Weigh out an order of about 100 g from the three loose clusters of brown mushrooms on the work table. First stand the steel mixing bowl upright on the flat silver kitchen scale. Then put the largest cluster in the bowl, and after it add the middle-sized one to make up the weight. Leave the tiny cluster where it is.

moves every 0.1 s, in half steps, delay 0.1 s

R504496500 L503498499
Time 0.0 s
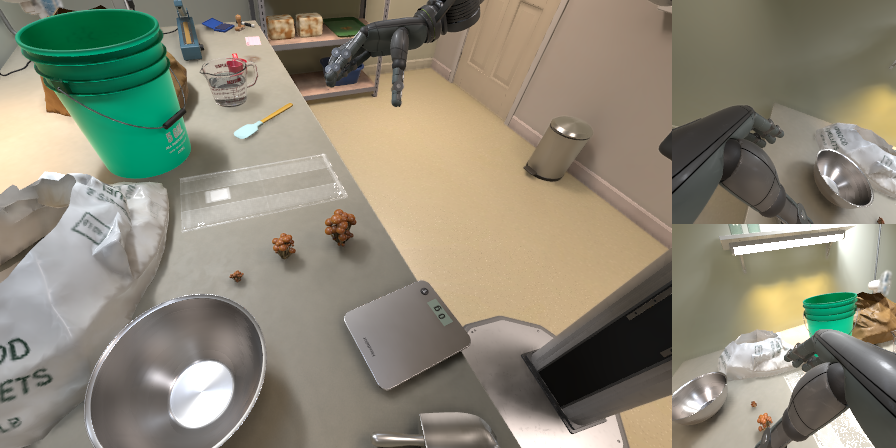C548 R514569406467567434406484530114t518487647i525624648m505625649r485625645l467623622e613510490 L530576232445556562576503565114t518513647i525376648m505376649r485375645l467377622e641608206

R501496503501500503500t500503501i500496501m500496500r500496500l500497501
R497494505504500506500t500507501i500493501m500493500r500493500l500495503
R486494511507502513500t500510501i500491500m500490500r500490500l500493504
R476494517511502519500t500511500i500491500m500490500r500490500
R465498521512504524500t500510500i500490500m500489500r500490500l501494503
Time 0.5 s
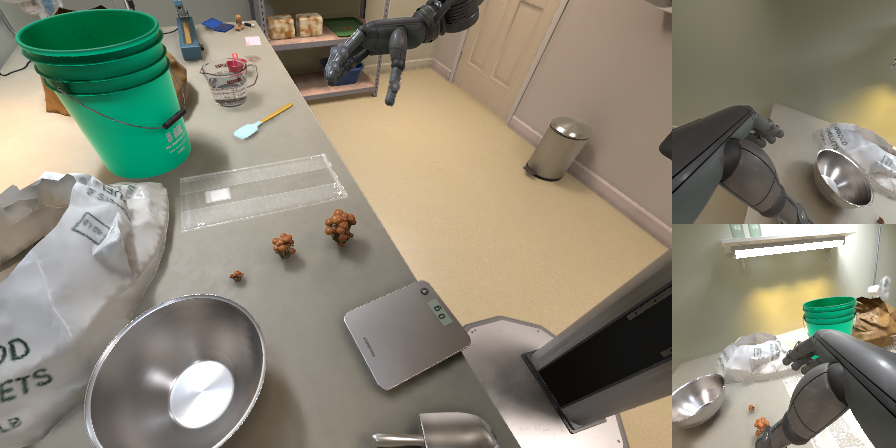C548 R511569407463567436407478530098t518498648i525613649m505614649r485614645l467615627e614515491 L530576232445556562576503565114t518513647i525376648m505376649r485375645l467377622e640608206

R457504523515504528500t500510500i500490500m500489500r500490500l500494502
R454510520518506527500t500510500i500490500m500489500r500489500l500493503
R453516514519506525500t500505500i500499500m500499500r500495500l500493502
R453522508520506523500t501518499i500492500m500496500r500495500l500493501
R454528502519504521500t500499500i500498500r500498500
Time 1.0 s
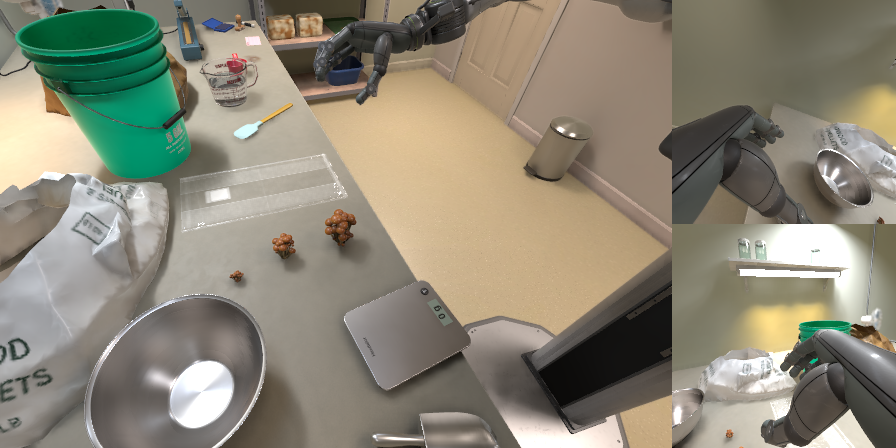C548 R501572411450567445414459529071t518513648i525602650m505603649r485601645l467604630e615541490 L530575232445556562576503565114t518513647i525376648m505376649r485375645l467377622e640608206

R454532495521504517500t500499500i500497500m500496500r500498500l500498500
R455538486520502514500
R455542478519502512500
R458546468520500510500
R458550459521498508500
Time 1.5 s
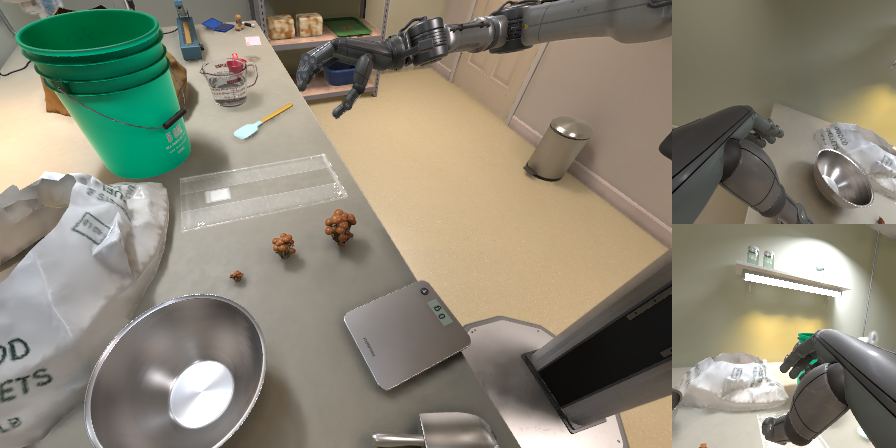C548 R491580409443568455418447524069t518512648i525599649m505599649r485600645l467602630e612569479 L530576232445556562576503565114t518513647i525376648m505376649r485375645l467377622e641608206

R460552451520496505500
R461554440520494505500
R463554432520492505500
R464554419521490504500
R466554411519488503500
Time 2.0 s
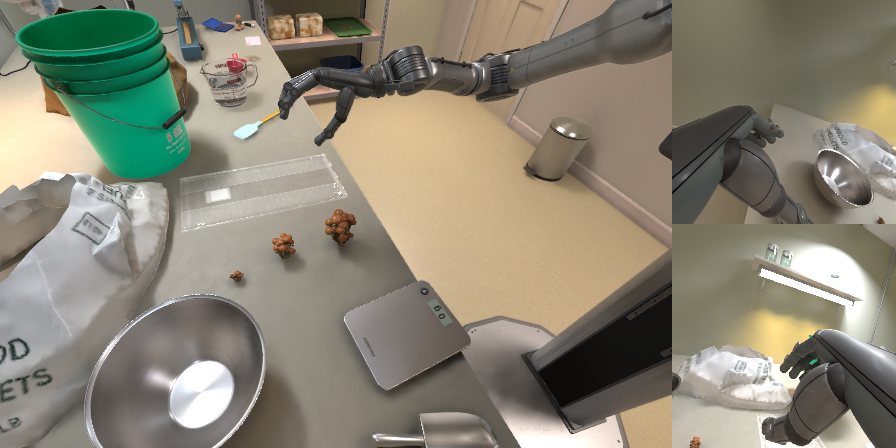C548 R483591398442572462420442513069t518512648i525599649m505599649r485600645l467602630e605591460 L530576232445556562576503566114t518513647i525376648m505376649r485375645l467377622e640608206

R469554402519486503500
R471554394519484503500
R475552385519482503500
R478548375519480503500
R483546368518478505500
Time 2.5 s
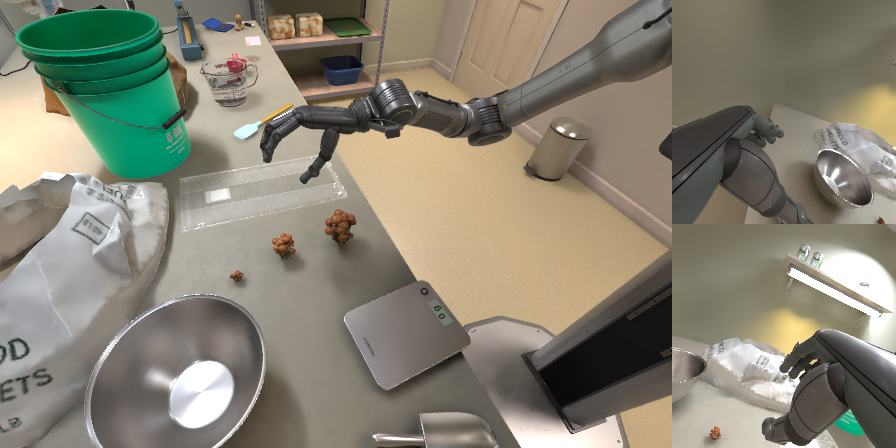C548 R476602377444576465420440497069t518512648i525599649m505599649r485600645l467602630e598607435 L530576232445556562576503566114t518513647i525376648m505376649r485375645l467377622e640608206

R485542365518476505500
R490536363517476506500
R494532360516476508500
R498528360514476507500
R504524359513474509500
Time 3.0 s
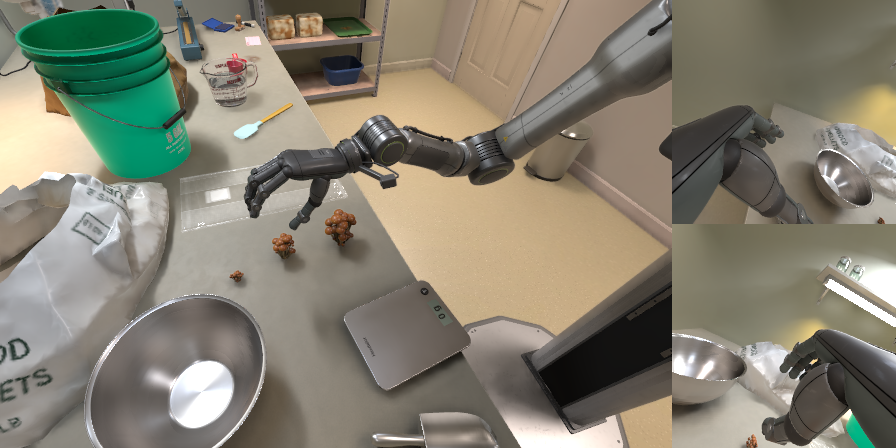C548 R474610350447578466425438477069t518512648i525599649m505599649r485600645l467602630e594616409 L530576232445556562576503566114t518513647i525376648m505376649r485375645l467377622e641608206

R507520360513474509500
R511518362513476511500
R512514374511478510500
R513508390507480508500
R511506416505484507500
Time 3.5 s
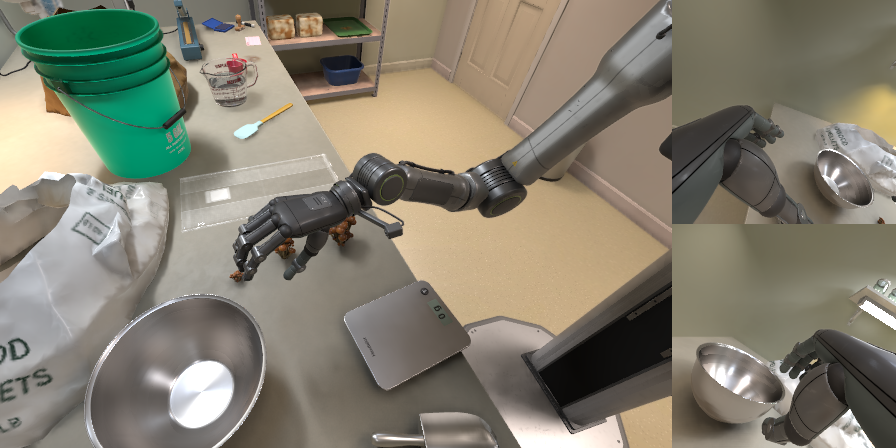C548 R475614324447577464434437460069t518512648i525599649m505599649r485600645l467602630e593618387 L530576232445556562576503566114t518513647i525376648m505376649r485375645l467377622e641608206

R509500437504488506500
R508502462
hold
hold
R502498501
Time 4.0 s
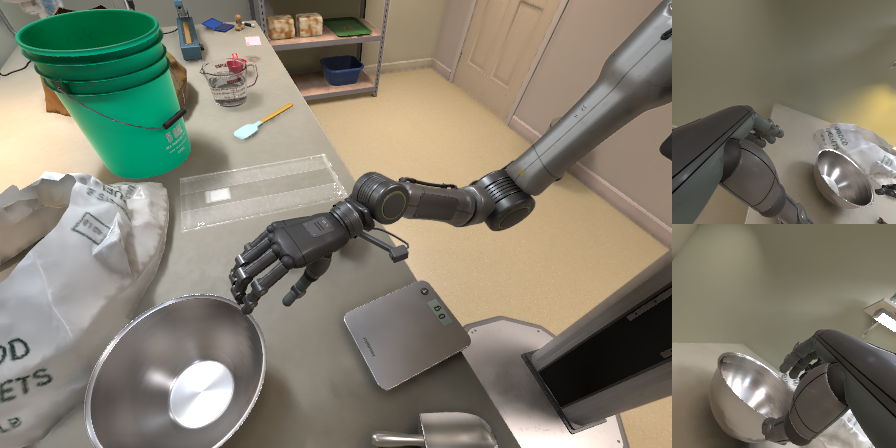C548 R476615315447576463438436456069t518512648i525599649m505599649r485600645l467602630e593618380 L530576232445556562576503565114t518513647i525376648m505376649r485375645l467377622e641608206

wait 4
R503496504
hold
hold
hold
R499506502t500501500i500498500m500498500r500498500l500498500
R496516500t500504500i500496500m500495500r500495500l500496500
R487534496i500496500m500495500r500495500l500496500
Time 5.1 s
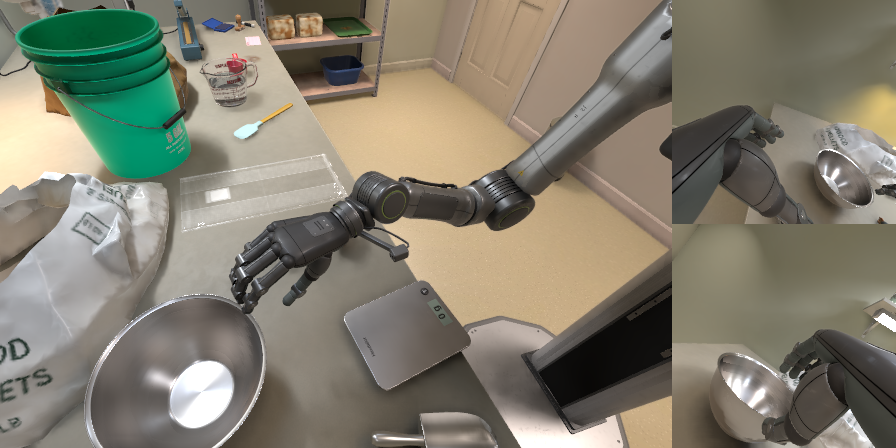C548 R476615315447576463438436456067t518513648i525598650m505598649r485599645l467600630e593618381 L530576232445556562576503565114t518513647i525376648m505376649r485375645l467377622e641608206

R479550492t500504500i500495500m500495500r500495500l500496500
R476562490t500504500i500495500m500495500r500495500l500496500
R475568487t500504500i500495500m500495500r500495500l500496500
R479564489t500504500i500494500m500495500r500495500l500496500
R481558488t500504500i500494500m500495500r500495500l500496500
